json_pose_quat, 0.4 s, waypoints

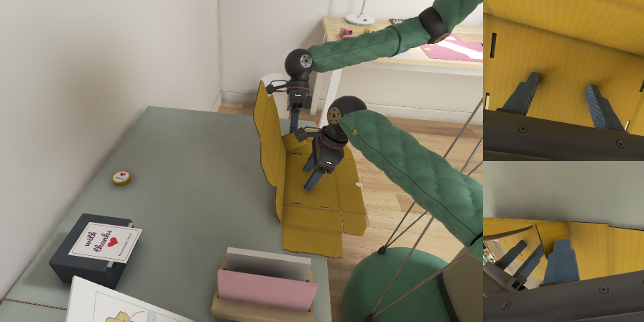R 577 -160 803, -2 61 -79, 1 -79 -61, 0. L 528 -17 767, 26 0 -97, 0 -100 0, 64. Base. Camera 638 594 1328, 10 -75 -65, -99 -14 2
{"right": {"position": [0.577, -0.160, 0.803], "rotation": [0.321, -0.947, -0.010, 0.008], "gripper": 0.000}, "left": {"position": [0.528, -0.017, 0.767], "rotation": [0.001, 0.992, 0.002, 0.130], "gripper": 0.064}, "base": [0.000, 0.000, 0.000]}

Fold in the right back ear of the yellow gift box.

{"right": {"position": [0.577, -0.110, 0.804], "rotation": [0.278, -0.961, -0.005, 0.003]}, "left": {"position": [0.532, -0.015, 0.758], "rotation": [-0.001, 0.999, 0.001, 0.036]}, "base": [0.000, 0.000, -0.001]}
